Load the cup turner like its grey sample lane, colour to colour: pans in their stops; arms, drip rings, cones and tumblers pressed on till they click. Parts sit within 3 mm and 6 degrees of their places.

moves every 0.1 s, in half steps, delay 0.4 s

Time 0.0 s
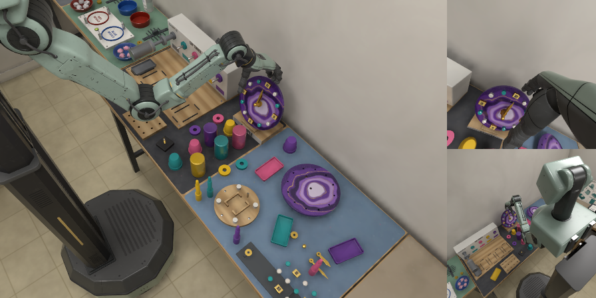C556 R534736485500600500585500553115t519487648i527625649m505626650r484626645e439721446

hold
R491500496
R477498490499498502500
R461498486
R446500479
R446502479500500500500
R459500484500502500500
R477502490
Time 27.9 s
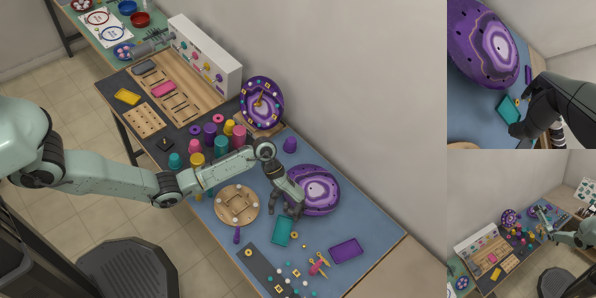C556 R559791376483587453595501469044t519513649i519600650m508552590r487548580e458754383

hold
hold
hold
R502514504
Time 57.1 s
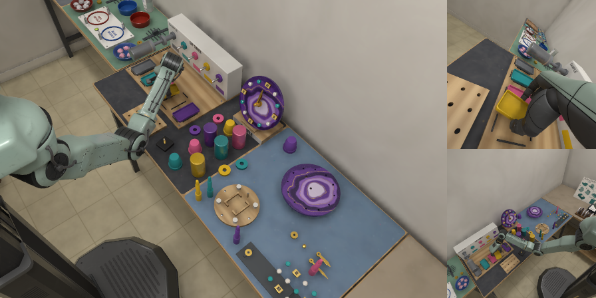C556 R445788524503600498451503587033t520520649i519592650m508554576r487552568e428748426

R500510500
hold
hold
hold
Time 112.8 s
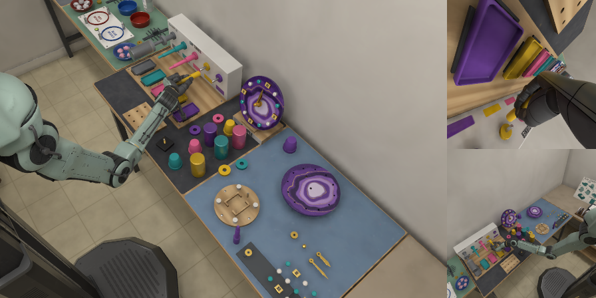C556 R466781533564513576430549552000t520549647i530562648m508574651r487551567e412752398

hold
hold
hold
hold
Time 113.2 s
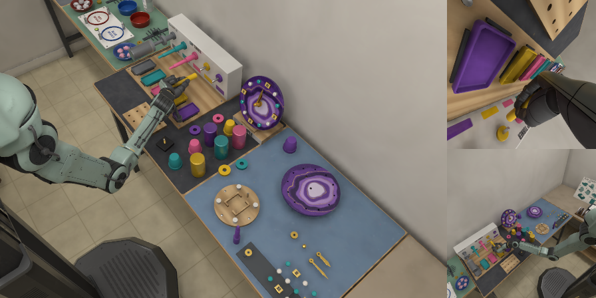C556 R463781531564512576430549552000t520549647i530562648m508574651r487551567e411753396

R506490502501498498500
R512480501502496497500
R513478500502496497500
R513482500502496497500
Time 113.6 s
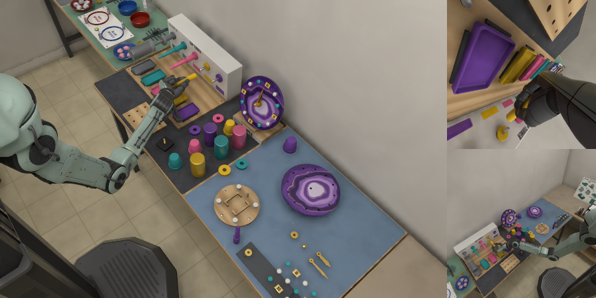C556 R463781531564512576430549552000t519549647i530562648m508575651r487551567e411753396

R507488500
hold
hold
Rt500517494m499483493
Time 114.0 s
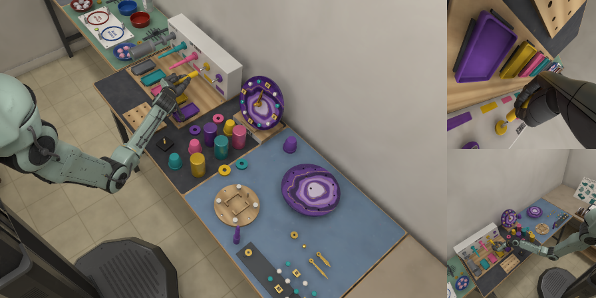C556 R465777531562510578429550550000t519549647i530562648m508575651r487551567e412752396

hold
hold
R509502504500498500500
R517502510500496500500
R522498514
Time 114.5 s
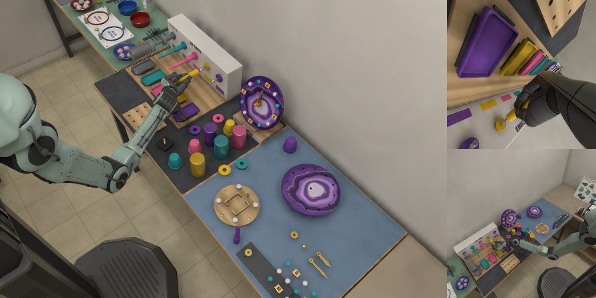C556 R466776531562509578429550550000t519549647i530562648m507575651r487551567e412752396

R522500517499498502500
R526500522
R531500526
R528500523
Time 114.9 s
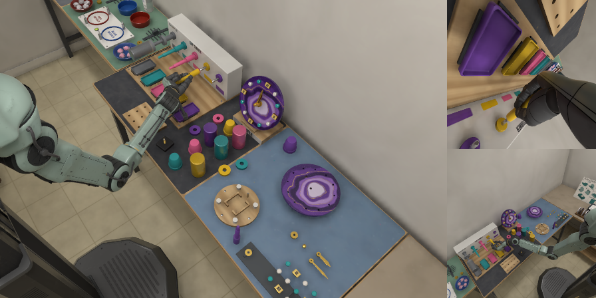C556 R468776533561509579429550549000t519549647i530562648m507575652r487551567e414751399

R524500518t499516493i499497499m500483492
R521500516t503516494i499494498m500484493
R523500522
R523500522
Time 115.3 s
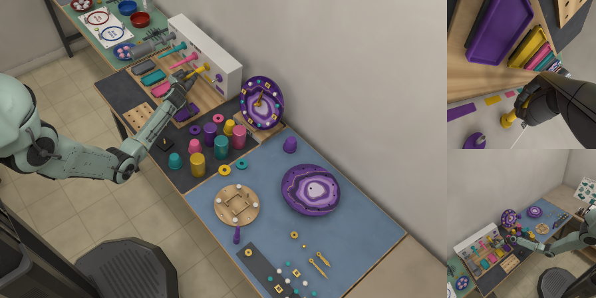C556 R474776537560510579428550548000t519549647i530562648m507575652r487551567e419747405

R523502522
hold
hold
R513502512
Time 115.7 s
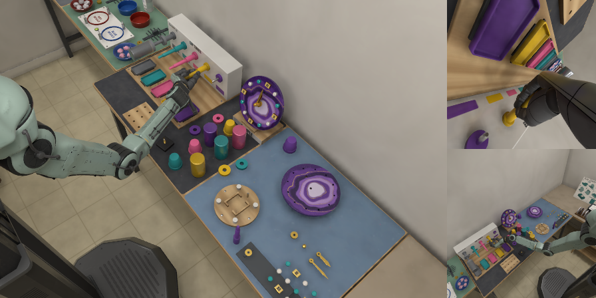C556 R475776538560510580428550548000t520550647i531562648m507575651r487551567e420746406

R504502505
R500502500
R498500496
R498500496
hold
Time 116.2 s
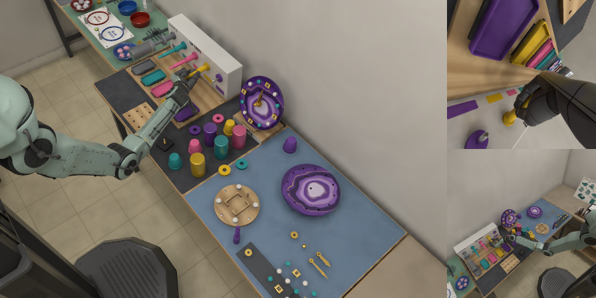C556 R475776538560510579428550548000t520550647i531562648m507575652r487551567e420746406

hold
R498502496
R496502495
hold
hold
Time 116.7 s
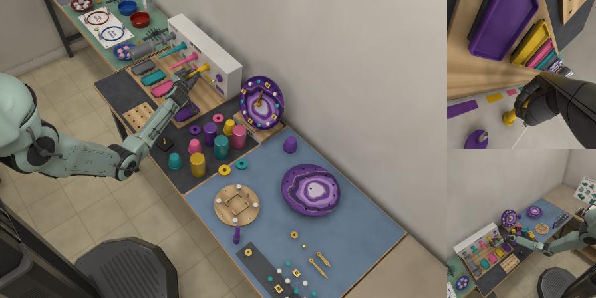C556 R475776538560510579428550548000t520550647i530561648m507575652r487551567e419747405

hold
Rt501508497i499498499m500491497
Rt499500500i500500501m500499500
Rt500499500i500501500m500501500
hold
Rt500500499i500501499m500500499
Rt500499500i500502500m500500499
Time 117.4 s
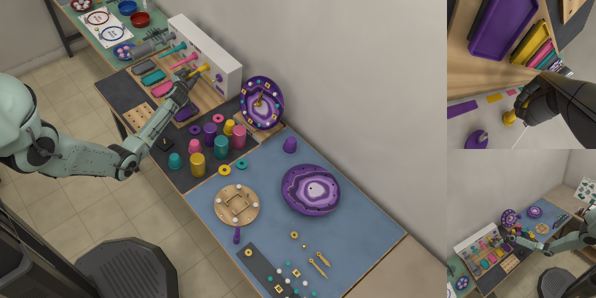C556 R474776538560510579428550549001t520549647i530562649m507576652r487551567e419747404

Rt500495500i500506500m500504499r500500501
Rt500488501i500515501m500506498r500498506
Rt500486501i500521501m501508497r500497508
Rt500488501i500517501m501505499r500497508
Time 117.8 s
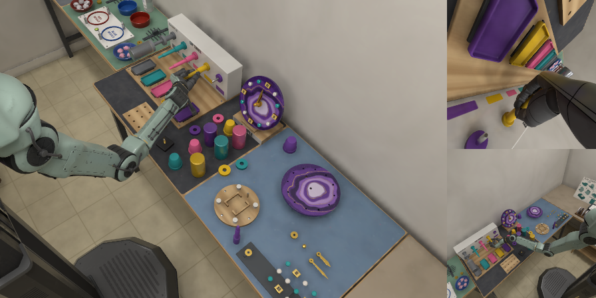C556 R474776537560510579428550548004t519547647i530563648m507578652r487551567e419747404

Rt500493501i500507501m501501500r500499506
Ri500500501m500498501r500500504
R494500495t500498500m500497500
R481500486r500500502
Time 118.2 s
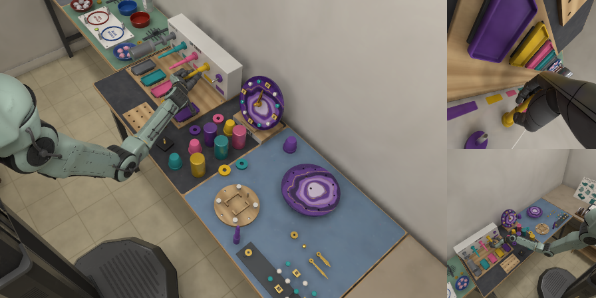C556 R474777537560510579428550548031t519534648i530583649m508586650r487548575e418748404

R463500472r500500501
R447498458
R440498450
R446498449502502501500
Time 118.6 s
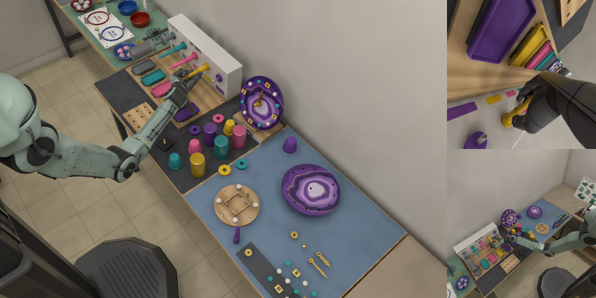C556 R473777536560510579428550548034t519530649i530583650m508583650r487548579e418748403

R465496444500506510500
R488492429499510522500
R510486413497516530500
R528484399497522538500
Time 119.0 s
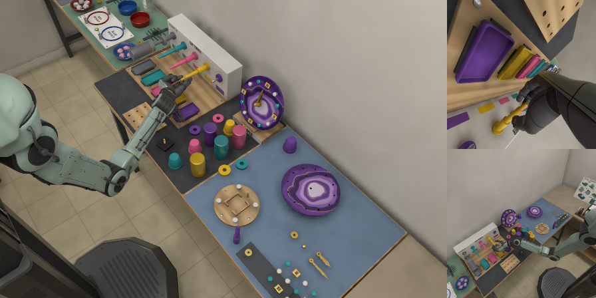C556 R460776526560510579428549549034t519530648i530583650m508583650r487548580e409755390

R540482393496526542500
R545484394493526542500
R546486395493528542500
R546486395494530541500
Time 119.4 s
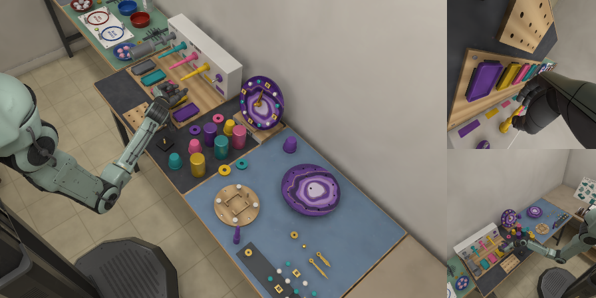C556 R461774506565526571425534556034t519530648i530583650m508583650r487548580e404758377

R545486394494532541500
R544486391494534541500
R544488391493534540500
R543488392494536538500
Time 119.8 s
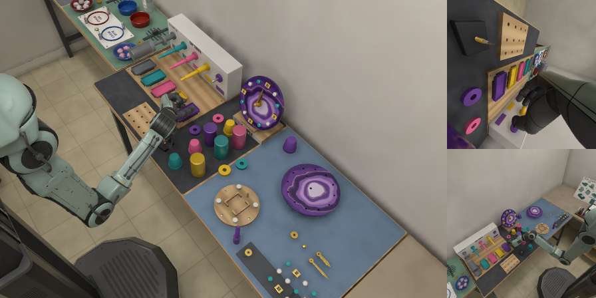C556 R470772482566550557430513570034t519530648i530583650m508583650r487548580e401759369

R543488392494538538500
R544490391495538536500
R544488391496540535500
R544488391496542535500
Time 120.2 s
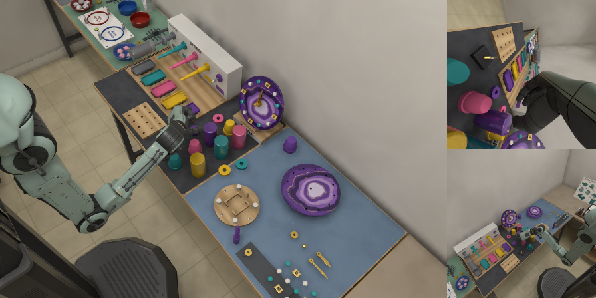C556 R479770457559571539448497585034t519530648i530583650m508583650r487548580e399760365

R547488390498542533500
R548490389499544532500
R550488390498544529500
R550486390498546529500
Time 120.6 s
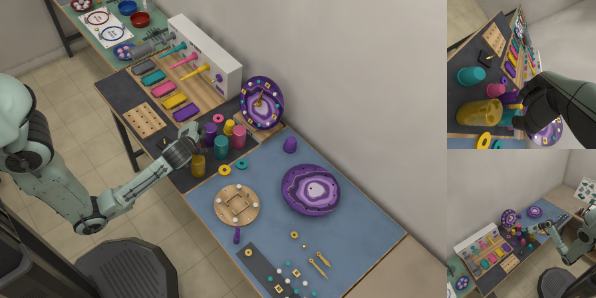C556 R486768435548584524473488596034t519530648i530583650m508583650r487548580e400760364

R548486389502546527500
R548486389503546522500
R549486387503546522500
R549486387504546521500
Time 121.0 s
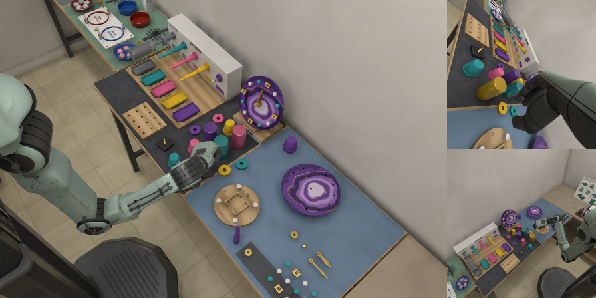C556 R496766407530595510513486598034t519530648i530583650m508583650r487548580e407759363

R548488389505544516500
R548488389505544514500
R541492401504538511500
R533500422504530508500
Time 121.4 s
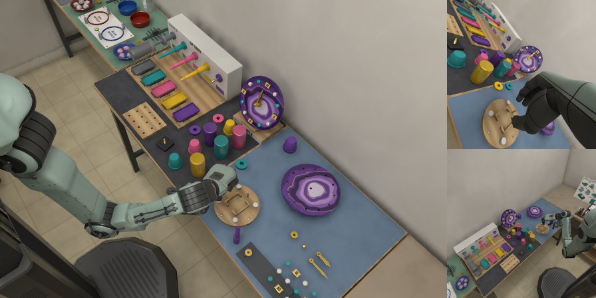C556 R506763383516599506548487587034t519530648i530583650m508583650r487548580e416758359

R522510451502520504500
R511520478
R504518495
R500510500
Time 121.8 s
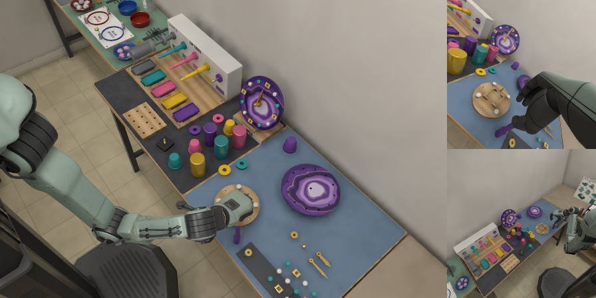C556 R514762362509599508571488569034t519530648i530583650m508583650r487548580e422756353

R500502500500502500500
hold
hold
hold
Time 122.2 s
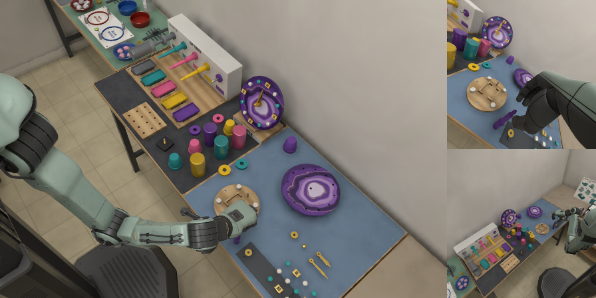C556 R515765359509599508574488567034t519530648i530583650m508583650r487548580e421756353

R500516500
R499536502
R499556502
R500572500
R500576500
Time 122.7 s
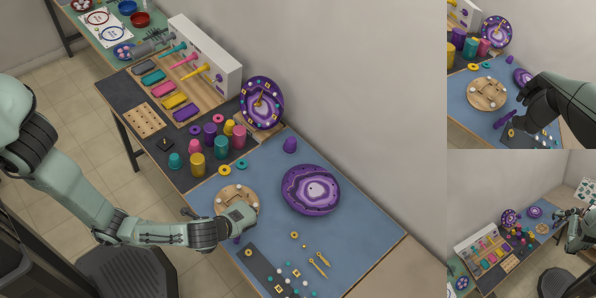C556 R515765359508599508574488566034t519530648i530583650m508583650r487548580e421756353

R500570500498500499500
R500554500
R500536500
R499518502
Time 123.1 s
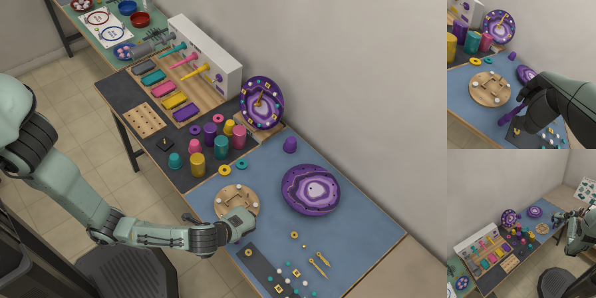C556 R515779359508599508574489566034t519530648i530583650m508583650r487548580e415758355

hold
hold
hold
Rt500501500i500498500m500498500
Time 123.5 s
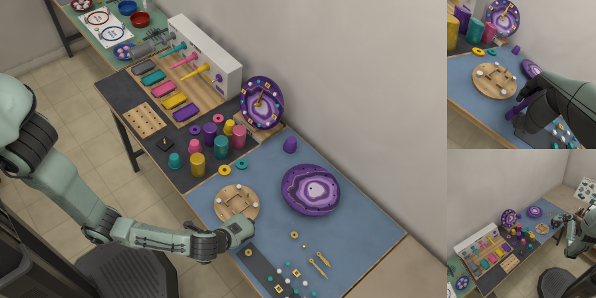C556 R516789359508599507574489566034t519530648i530583650m508583650r487548580e413758356

Rt500504500i500494500m500495500
Rm500495500
Rt500504500i500494500m500494500
Rt500504500i500494500m500494500
Ri500494500m500494500
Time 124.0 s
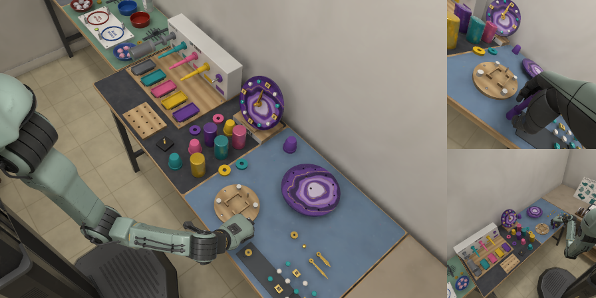C556 R515790360509599507574489566033t519530648i530582650m508582650r487548580e412758356

Rt500503501i500494500m500494500
Rt500504501i500494500m500494500
Rt500505500i500494500m500494500
Rt500507499i500493499m500494499
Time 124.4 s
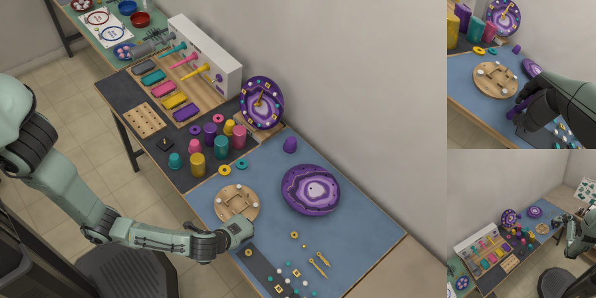C556 R515790360509599507574489566019t519535648i531574650m508574650r487548580e412758356

Rt500502499i500496499m500497499
Rt501510497i499496498m500496498r500500499
Rt502519494i498493497m499493496r500500496
Rt503526491i497490496m499490495
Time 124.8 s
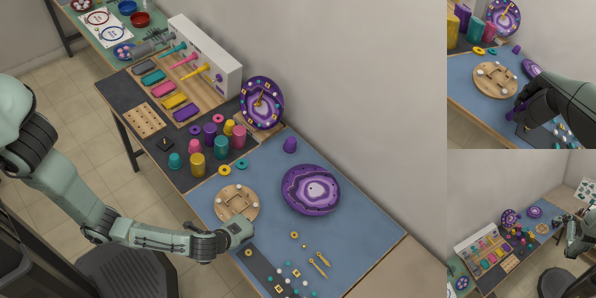C556 R515790360509599507574489566009t520539649i531567651m508568650r487548580e412758356

R500498500t502524492r500500496
R500484500i498488496m499490495r500500497
R500466503498498499500i498488495r500500497
R498454519497494498500r500501497
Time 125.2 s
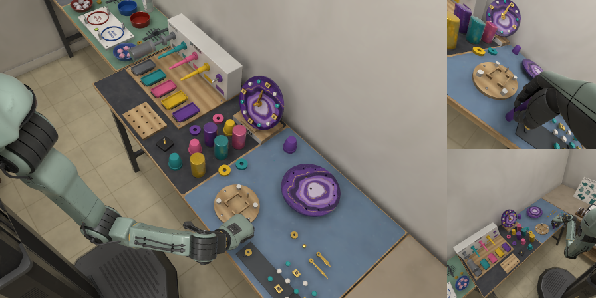C556 R515790360509599507574489566006t520541649i531565650m508566650r487548577e412758356

R497448540495488494500m500489495r500501497
R495446566490478487500
R491446588486472482500r500501497
R489452602486468479500
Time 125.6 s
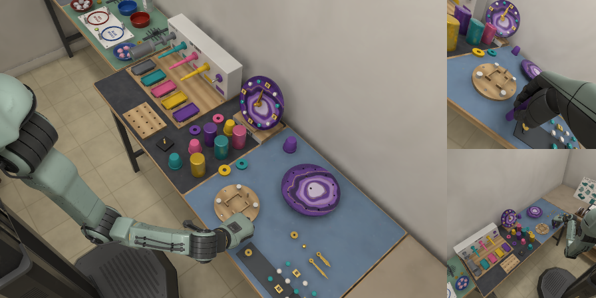C556 R515786360509599507574489567004t520542649i531565650m508566650r487548574e413758356

R485460606486464479500
R483466610485462476500r500501498
R481472608488462473500
R479478609489460472500
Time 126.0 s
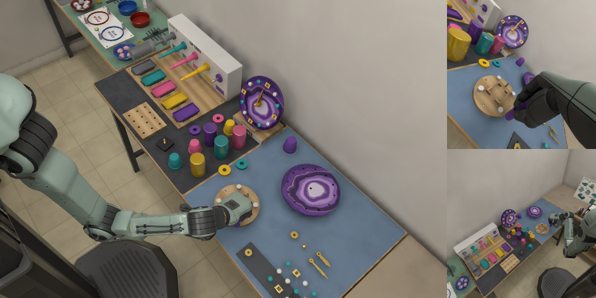C556 R515773376520598500559488580004t520542649i531565650m508566650r487550569e413758359

R477482610489460472500
R475486611487460470500
R473490610488460469500
R471496608490458467500
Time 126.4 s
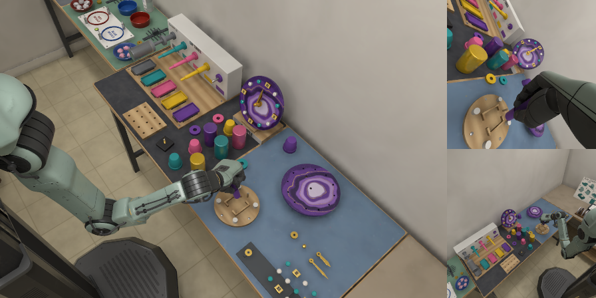C556 R512766400538592497532490594004t520542649i531565650m508566650r487551567e411759364

R471500608490458467500
R470504607490460467500
R468506606491460466500
R464512605491460466500
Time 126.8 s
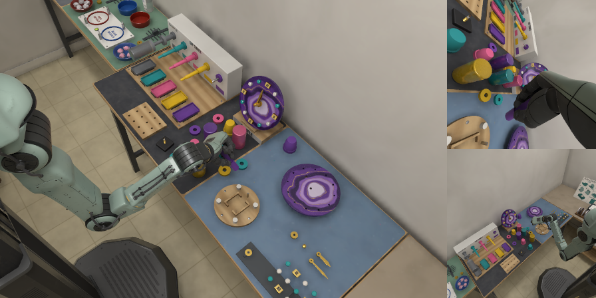C556 R507762425559581502500497600004t520542649i531565650m509566650r487551567e409759367

R462514604492460464500
R461518603492460464500
R459520599492462464500
R457524598493462462500
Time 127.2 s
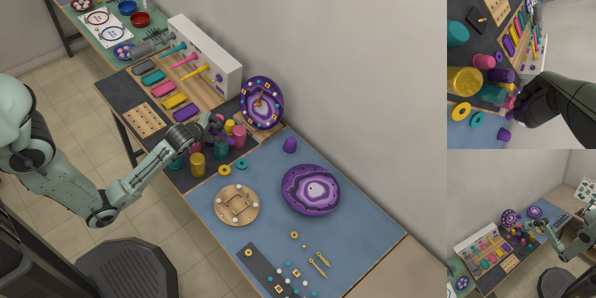C556 R501762449575564516471510595004t520542649i531565650m509566650r487551567e407759370

R454528598492462461500
R453530597492464461500
R452532594494464461500
R455534591494466461500
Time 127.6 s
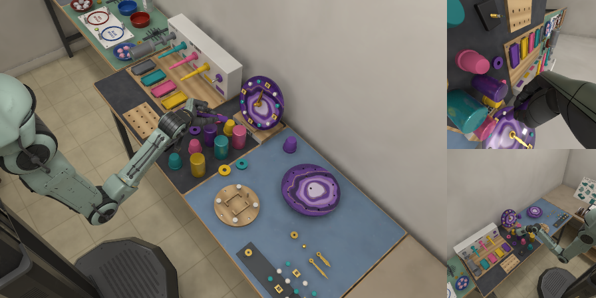C556 R492765473583544535451528582004t520542649i531565650m509566650r487551567e405759373

R460534587493468462500
R472530574496474469500
R489524562497482478500
R509516542497490488500
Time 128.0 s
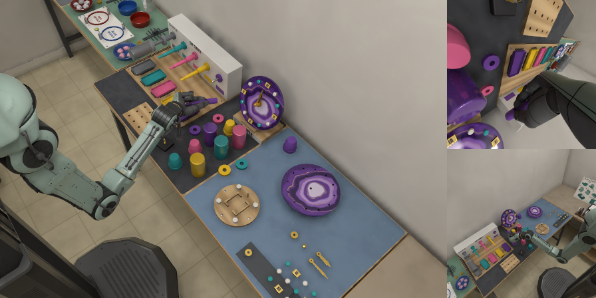C556 R481771495581521555442549565004t520542649i531565650m509566650r487551567e405758378

R521506526
R517500510
R506500502
hold
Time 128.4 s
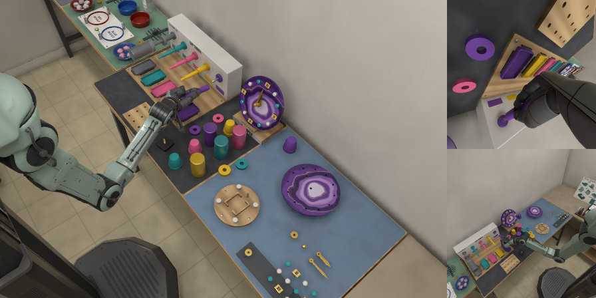C556 R476775510574508567445563554004t520542649i531565650m509566650r487551567e407757383

hold
hold
R505502506502496497500
R510504510505492494500
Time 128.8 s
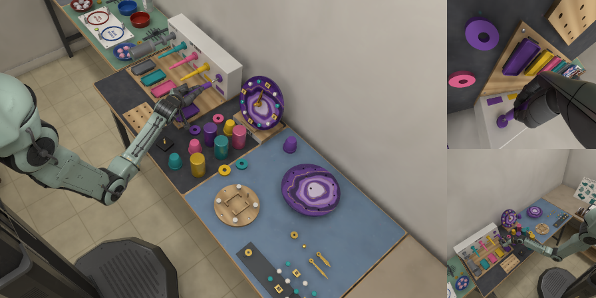C556 R478776514573507568445564553004t520542649i531565650m509566650r487551567e409756387

R516504512
R521500516
R527498520
R534500525
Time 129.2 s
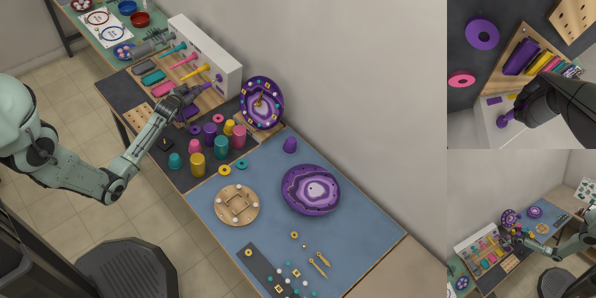C556 R479776515572505570445565553004t520542649i531565650m509566650r487551567e410755388

R531500526
R526500522
R521500516
R526498519
